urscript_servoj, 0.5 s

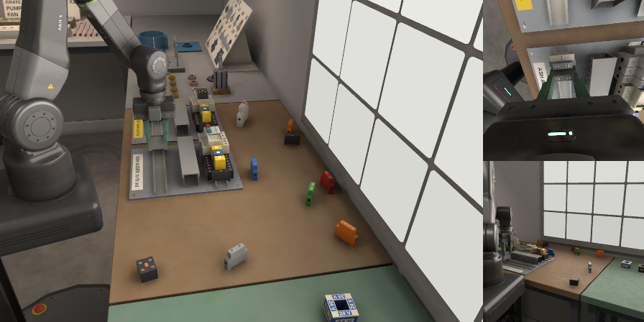R joints -26 29 120 0 31 130, 366 80 917, 0 0 -100, 97 -24 0, 37. Torso joints 493. Base. Camera 135 -936 1494, 37 76 -54, 90 -43 3
servoj([-0.4587, 0.5040, 2.0882, 0.0077, 0.5497, 2.2611])
rq_move(170)
set_torso([0.493])
set_base([0.000, 0.000, 0.0000])

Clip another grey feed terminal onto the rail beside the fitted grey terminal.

servoj([-0.4704, 0.5509, 2.0900, 0.0083, 0.5009, 2.2720])
rq_move(254)
set_base([0.000, 0.000, -0.0001])
